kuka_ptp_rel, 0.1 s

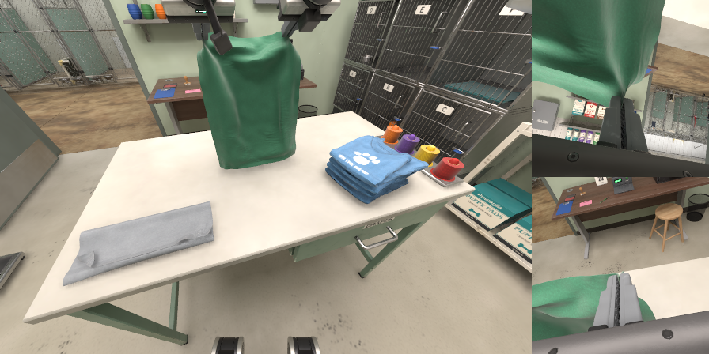R joints 121 19 -103 66 -95 48 38, 677 -53 1211, 82 28 -51, 32 -95 0, 2. L joints 123 22 -99 83 61 -85 78, 614 138 1210, 82 28 -50, -32 95 0, 2. Torso joints 363. Base. Head 0 43. Camera 123 0 1242, 73 0 -68, 0 -100 0

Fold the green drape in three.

R: PTP_REL {A1 0.10, A2 -0.81, A3 0.55, A4 -1.79, A5 0.58, A6 0.25, A7 -1.31}
R: GRIP(1.5)
L: PTP_REL {A1 0.28, A2 -0.08, A3 0.06, A4 -0.67, A5 -0.82, A6 0.70, A7 -1.03}
L: GRIP(0.0)
